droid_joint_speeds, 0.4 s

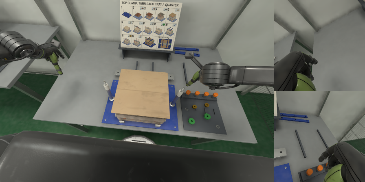R joints 104 55 -120 132 -136 85 -47, 434 -242 977, 18 13 -98, 71 -70 4, 39, tips 15 9 124, 15 84 126, 6 43 74, -10 40 66, -21 39 60. L joints 113 86 -120 112 -122 59 -124, 452 449 996, 1 0 -100, -94 -34 -1, 72, tips 15 13 123, 15 -106 124, 6 -44 75, -10 -40 67, -21 -39 60. Torso joints 461. Base. Camera 81 9 1414, 51 5 -86, 10 -99 0

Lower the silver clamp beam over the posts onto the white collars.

[0.01, 0.01, 0.00, 0.03, -0.01, 0.02, 0.01, 0.59, 0.000, 0.000, 0.000, 0.000, 0.000, 0.000, 0.000, 0.000, 0.000, 0.000, 0.000, 0.000, 0.000, 0.000, 0.000, 0.01, 0.03, 0.01, 0.02, -0.01, 0.01, -0.01, 0.25, 0.000, 0.000, 0.000, 0.000, 0.000, 0.000, 0.000, 0.000, 0.000, 0.000, 0.000, 0.000, 0.000, 0.000, 0.000, 0.000, 0.002, 0.000, -0.001]
